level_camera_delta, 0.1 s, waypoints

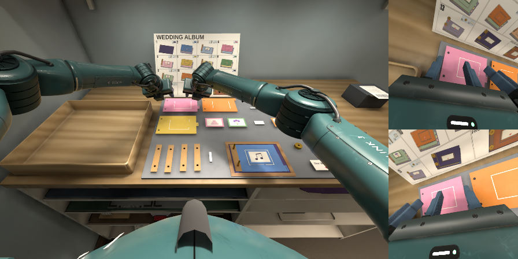R -2 372 610, -16 75 64, 98 21 -1, 50. L -130 370 605, 14 75 64, 98 -19 1, 50. Base. Head 0 44. Camera 439, 0 69 72, 100 0 0

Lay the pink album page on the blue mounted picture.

R499528500500500500500 L504528501500500500500 B500500500 E499500
